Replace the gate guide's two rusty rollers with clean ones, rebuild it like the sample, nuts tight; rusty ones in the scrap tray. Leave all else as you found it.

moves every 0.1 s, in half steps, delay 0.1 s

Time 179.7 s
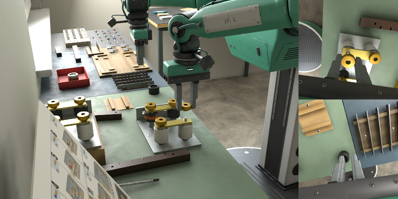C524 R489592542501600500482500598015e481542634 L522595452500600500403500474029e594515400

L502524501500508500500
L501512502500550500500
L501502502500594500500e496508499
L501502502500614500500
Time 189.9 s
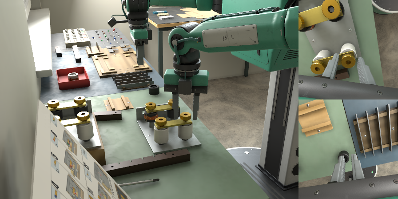C524 R489592542501600500482500598015e481542634 L522601452500600500600500493040e594525397

L499498502500382500500e495492503
L500498500500380500500
L502498501500382500500e494492505
L502498501500382500500
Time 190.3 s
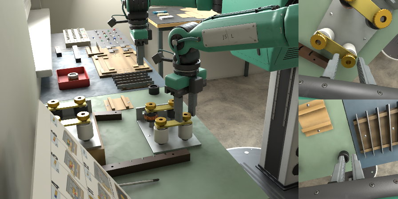C524 R489592542501600500482500598015e481542634 L522601452500600500567500574040e593524397

L501498502500382500500
L501498502500382500500e495492503
L502498501500382500500
L502496501499380502500e497490503
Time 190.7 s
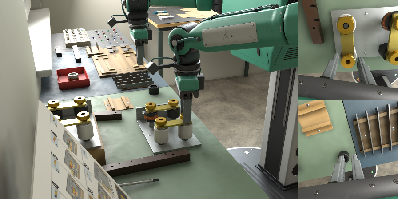C524 R489592542501600500482500598015e481542634 L522601452500600500485500599040e593522398

L502498501500380500500
L502498501502382501500e497492503
L502500501500382500500
L501498502500382500500
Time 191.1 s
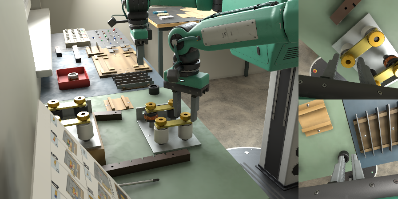C524 R489592542501600500482500598015e481542634 L522601452500600500413500549040e593520398

L501498502499390502500e497492503
L502498501499432502500
L502498501500476500500
hold
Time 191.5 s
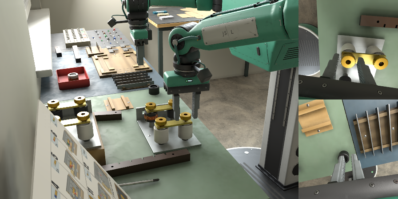C524 R489592542501600500482500598015e481542634 L522601452500600500402500478040e593519399

hold
L501498502500552500481
L501498502500600500500e496504501
L502498501500616500500
